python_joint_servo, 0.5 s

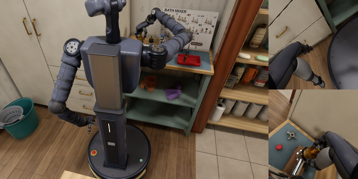R joints 87 33 -78 79 111 -73 -45, 571 -78 973, 0 -1 -100, 1 100 -1, 21, tips 14 21 124, 16 70 125, 6 44 67, -10 41 60, -21 39 54. L joints -46 14 -13 74 52 15 -36, 68 242 409, 0 0 -100, -100 0 0, 96, tips 15 12 123, 21 -106 124, 4 -106 125, -13 -107 122, -28 -104 102. Torso joints 627. Base. Camera -770 -228 1673, 72 10 -68, 15 -99 1
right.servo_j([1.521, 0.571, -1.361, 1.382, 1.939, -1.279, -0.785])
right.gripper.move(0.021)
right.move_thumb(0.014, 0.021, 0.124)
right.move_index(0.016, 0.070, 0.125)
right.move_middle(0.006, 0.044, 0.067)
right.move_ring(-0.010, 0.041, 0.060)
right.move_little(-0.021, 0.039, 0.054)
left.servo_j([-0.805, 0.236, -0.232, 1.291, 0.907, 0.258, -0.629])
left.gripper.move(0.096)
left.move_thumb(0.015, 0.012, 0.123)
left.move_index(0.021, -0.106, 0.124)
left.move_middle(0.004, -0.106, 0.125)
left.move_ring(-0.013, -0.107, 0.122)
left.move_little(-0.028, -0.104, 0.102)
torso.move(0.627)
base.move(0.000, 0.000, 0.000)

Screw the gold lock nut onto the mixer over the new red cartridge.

right.servo_j([1.646, 0.684, -1.542, 1.783, 1.331, -1.066, 0.541])
right.gripper.move(0.006)
right.move_thumb(0.018, 0.040, 0.120)
right.move_index(0.018, 0.053, 0.121)
right.move_middle(0.006, 0.044, 0.063)
right.move_ring(-0.010, 0.042, 0.057)
right.move_little(-0.021, 0.041, 0.051)
left.servo_j([-0.804, 0.238, -0.235, 1.288, 0.907, 0.260, -0.626])
